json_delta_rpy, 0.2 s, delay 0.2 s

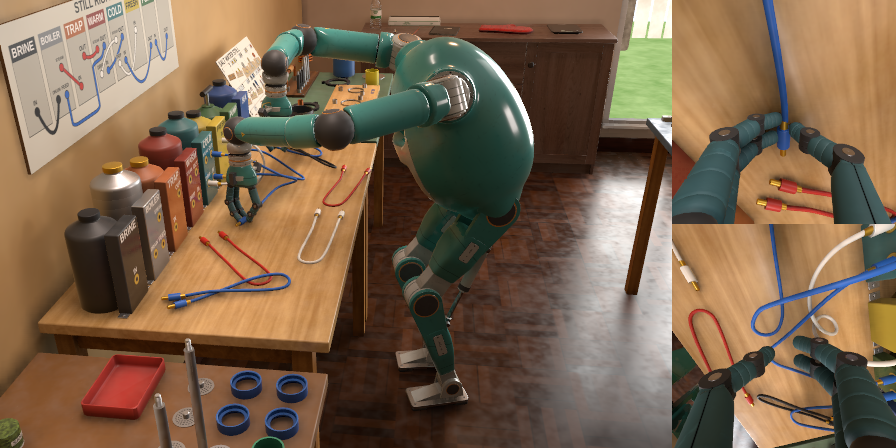R 496 22 144, 2 0 -100, 86 -51 1, 20, tips 0 -19 146, 12 18 147, -12 18 147. L 598 208 18, -1 7 -100, -78 62 5, 8, tips 0 14 145, 12 -10 146, -12 -13 146. Base. Camera 525 1862 821, -9 -89 -45, -99 11 -2

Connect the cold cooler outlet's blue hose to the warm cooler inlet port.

{"right": {"position": {"x": -16.3, "y": -16.6, "z": 23.9}, "rotation": {"roll": 0.0, "pitch": -0.1, "yaw": 12.2}, "grip": 0.15}, "left": {"position": {"x": 4.6, "y": -3.6, "z": 21.5}, "rotation": {"roll": -0.1, "pitch": -0.4, "yaw": -10.9}, "grip": 0.00, "index": {"index_x": 0.0, "index_y": 1.0, "index_z": -0.5}}}
